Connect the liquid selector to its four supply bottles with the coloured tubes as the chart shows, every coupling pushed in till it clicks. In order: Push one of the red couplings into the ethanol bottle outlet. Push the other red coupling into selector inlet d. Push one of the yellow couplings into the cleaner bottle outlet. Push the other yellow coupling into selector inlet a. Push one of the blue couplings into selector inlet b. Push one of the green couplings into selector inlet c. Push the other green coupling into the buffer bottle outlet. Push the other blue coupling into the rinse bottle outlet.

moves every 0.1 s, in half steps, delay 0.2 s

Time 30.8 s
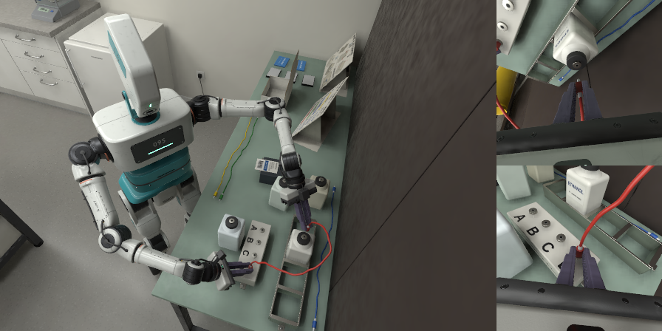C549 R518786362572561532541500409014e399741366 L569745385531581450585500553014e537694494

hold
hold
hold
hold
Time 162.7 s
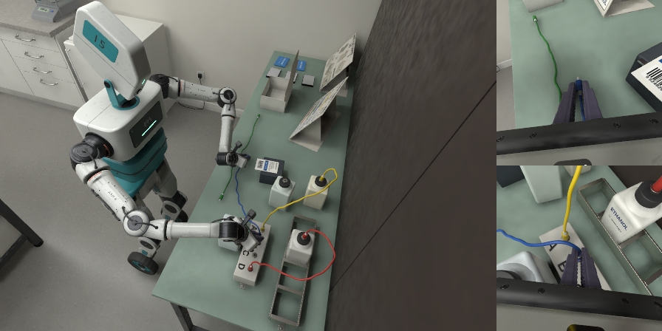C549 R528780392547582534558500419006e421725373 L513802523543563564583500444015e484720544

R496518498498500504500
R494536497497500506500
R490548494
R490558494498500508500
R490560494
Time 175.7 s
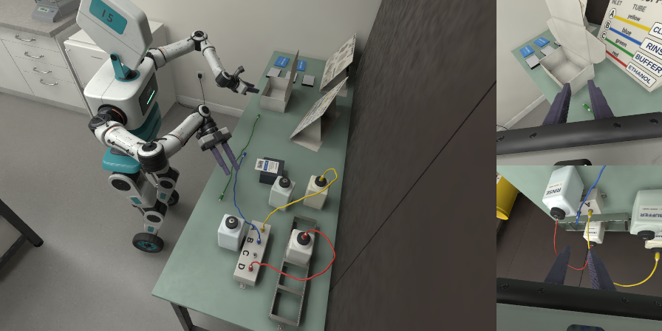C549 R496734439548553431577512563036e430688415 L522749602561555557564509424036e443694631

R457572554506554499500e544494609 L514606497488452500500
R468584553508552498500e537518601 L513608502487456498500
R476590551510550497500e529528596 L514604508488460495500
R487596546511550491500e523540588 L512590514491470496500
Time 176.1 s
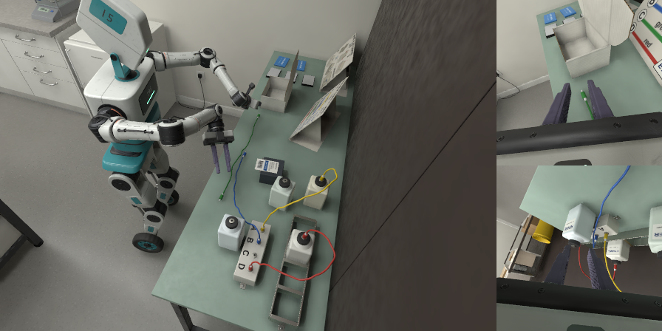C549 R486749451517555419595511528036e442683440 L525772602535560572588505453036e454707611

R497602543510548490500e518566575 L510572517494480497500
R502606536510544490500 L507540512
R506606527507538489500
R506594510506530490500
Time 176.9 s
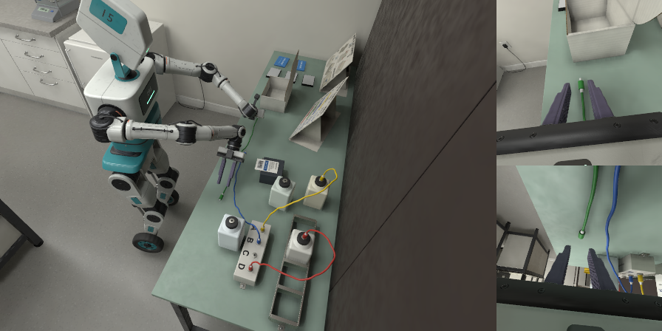C549 R484790463477564427595501470036e447712470 L527790605521564574596500472036e456720597

R502500499500500500500
hold
hold
R496520484500502500500 L506520515
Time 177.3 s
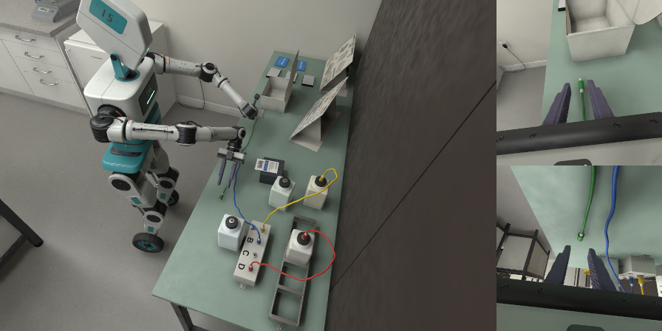C549 R484790463477564427595500470036e447713470 L527790605522564574596500472036e456720597

R491538468 L512540530497500499500
R490544466500502500500 L513546532497502499500
R492538477502502499500 L511538524
R494530485 L506532515500502500500
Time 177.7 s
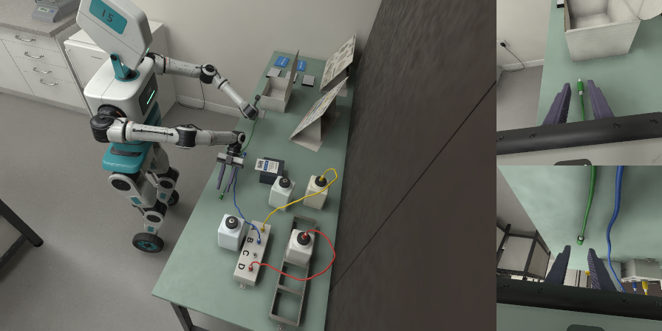C549 R483796458476564427595500469036e446715468 L529796610521565573596500472036e456722597

R497526490500500500500 L502526508
R500514496 L502514503
L501504502
hold
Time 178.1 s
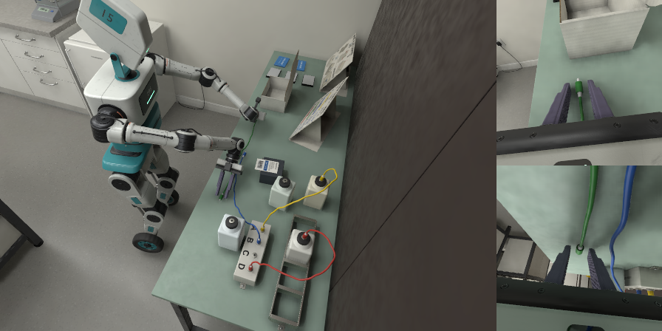C549 R482802455476564427595500468036e446719467 L530802613522565573596500471036e455726596

hold
R500500500500500500464 L500500500500500500464
hold
hold
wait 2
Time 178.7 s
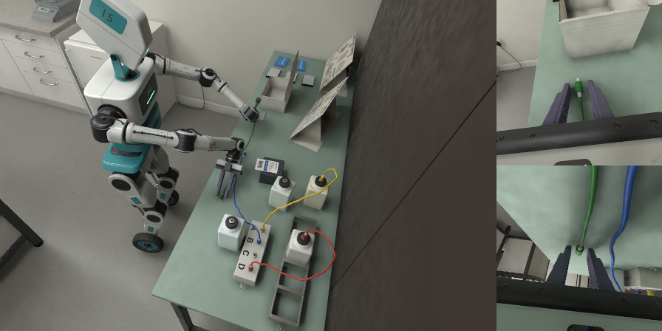C549 R482802455476564427595500469022e446720467 L530802613522565573596500471032e455726595

hold
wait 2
R499468503 L499458494
R501436506 L497416486498500501500
R502420512504500495500 L491396475492500509500
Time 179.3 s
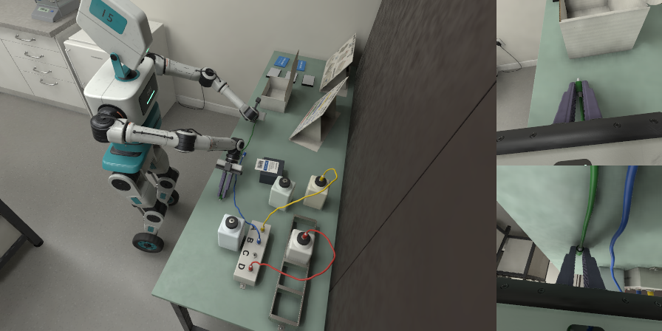C549 R482802455476564427595500468014e446720467 L530802613522565573596500471014e455726595

R502418520509500492500 L486396464483500519500
R505416525515500489500 L483400454472502527500
R507416528520500486500 L481404446462504533500
R510418529524500486500 L480412445453504531500
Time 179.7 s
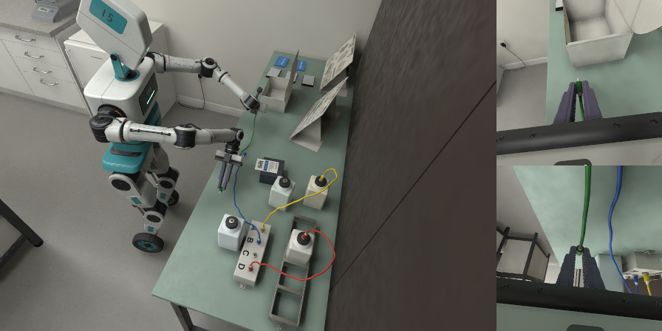C549 R482789457478567429595498469014e448706460 L529785609520569570595503470014e456714603

R514418529529500486500e483424454 L482416444450502526500
R518418527533502486500e477426451 L482418444447500516500
R517420522536504486500 L482418441447494507500
R520422514540508489500 L484416444448486502500
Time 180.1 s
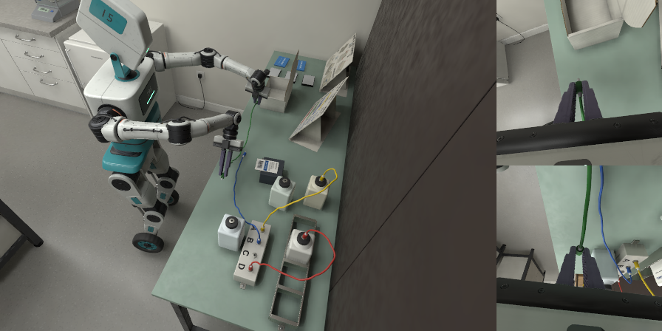C549 R485768464488581443595493469014e446689449 L524763596503591541592513464014e457702604

R524424505541510491500 L485416446450478496500
R527430499540512489500 L486418451455470493500
R527434494540512489500 L485420458461464492500
R529438490540512489500 L486420464464458493500
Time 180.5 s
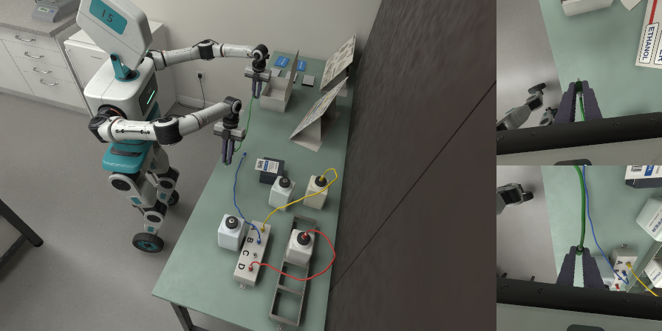C549 R489750468493595470592494462014e439679436 L521744583500600502595500470014e454696611

R532440487539514487500 L486422471468456495500
R539444484538516485500 L485424478471454498500
R547448485537516484500 L482422485472452500500
R553450488533516481500 L478418490472452500500
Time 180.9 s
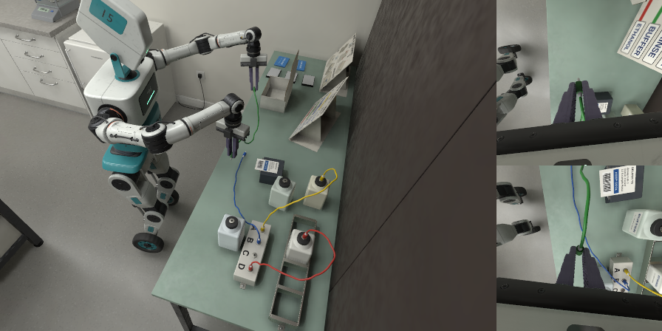C549 R495736466501600500588499452014e433677425 L518726575510597477599490502014e450693620

R560448491531516478500 L475422496473452501500
R564446496528516477500 L477444513474456503500
R566444499527516478500 L485474527477462504500
R561448502520514479500 L505520534486476503500
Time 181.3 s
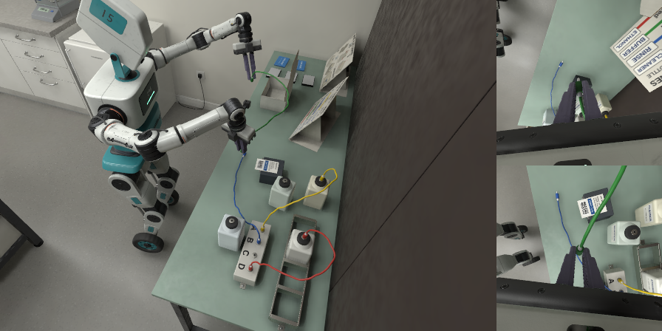C549 R507725463515596525581502442014e429678419 L513709573522590463592493539014e445691627

R550456504513510483500 L521550532
R531474501 L518540520
R512492500502502496500 L508514507
R500498500
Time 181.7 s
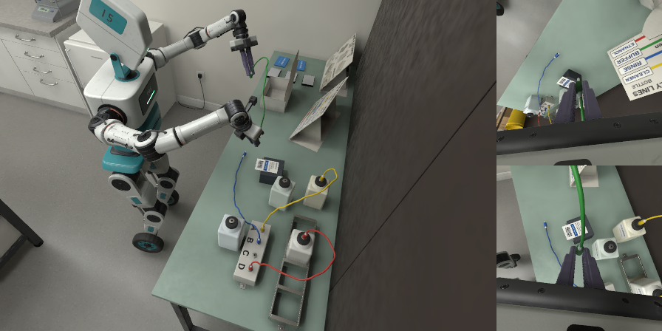C549 R520713464532587537575501434014e430678419 L513710579528586458583500556014e439695635

hold
hold
hold
hold
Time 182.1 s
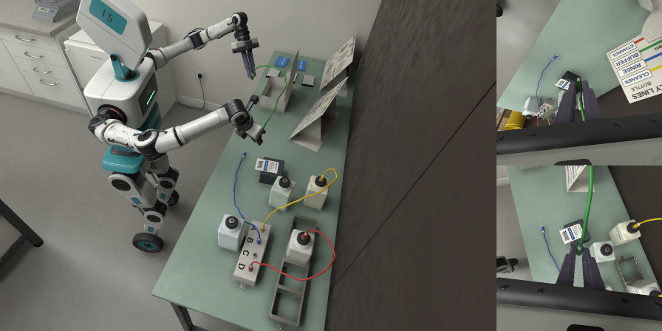C549 R521712463533586538575500434014e430678419 L514712580528586458583500556014e439696635

hold
hold
hold
hold
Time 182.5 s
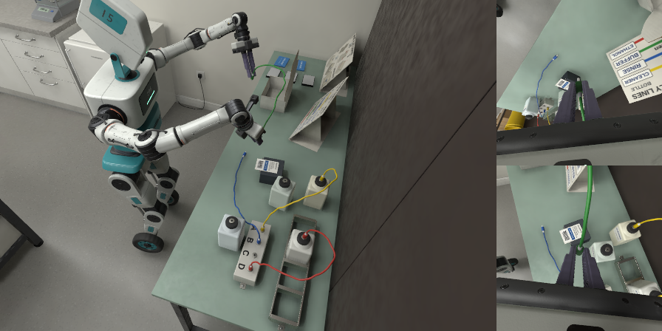C549 R521712464533586538575500434014e430678420 L514712580528587458583500556014e439696635

hold
hold
hold
hold
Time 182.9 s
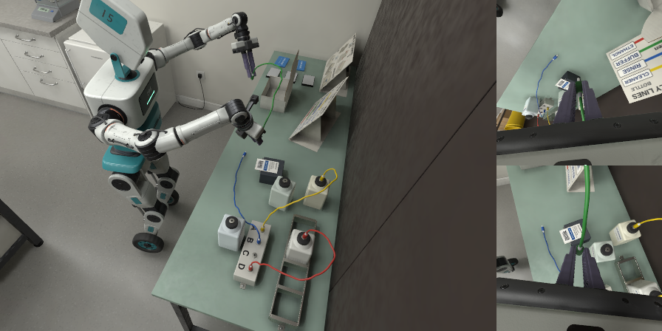C549 R521712464533586538575500434014e430678420 L514712580528587458583500556014e439696635

hold
hold
hold
hold
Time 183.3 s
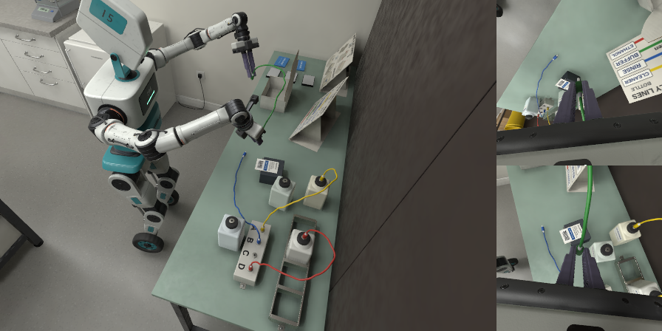C549 R521712464533586538575500434014e430678420 L514712580528587458583500556014e439696635

hold
hold
hold
hold
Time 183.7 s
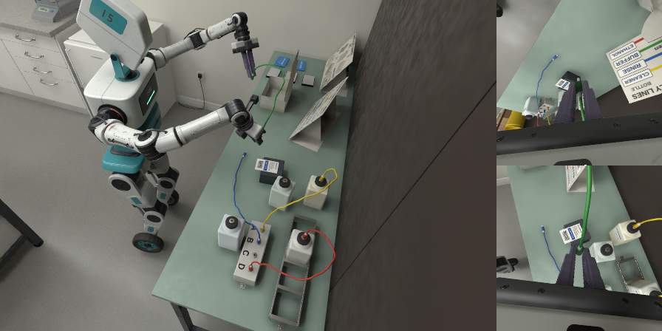C549 R521712464533586538575500434014e430678420 L514712580528587458583500556014e439696635

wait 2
B502500496
B508500485
B516500471
R502504496 L504502495 B524499457
R501504495 B531498446
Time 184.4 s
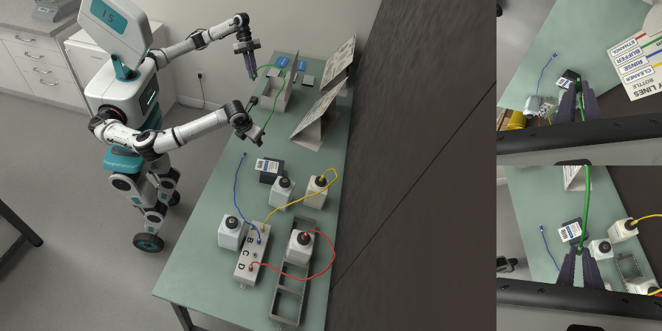C549 R521712459535586537573500431014e429678418 L518712575527586457585500553014e442696633

L501500495 B535498437
R501500497 B538498431
B539497428
R499500498 B539497429
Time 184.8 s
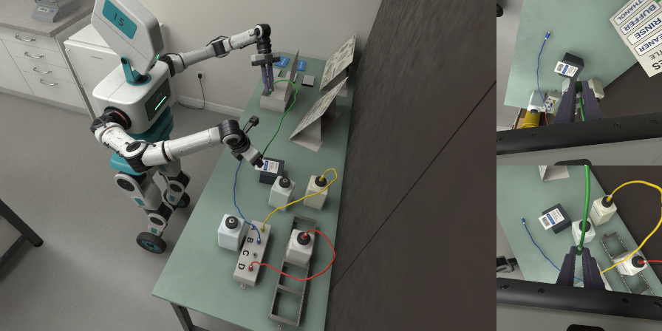C549 R521712430540586530560500420014e424678407 L538712545519587454593500538014e471696617

B537498433
L500500500499500498500 B534498439
L499500503 B529498448
R499500503 B522499460
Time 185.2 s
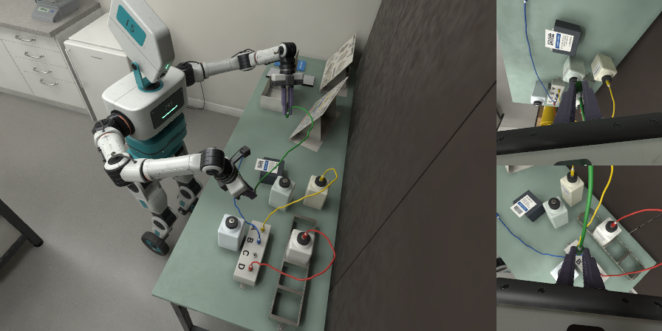C549 R514712394546586521542500409014e414678393 L555712503509587451598500517014e506696588

R499498503 B514500474
R501498506 L499498505 B506500488
L499498507
R502498503 L500498504
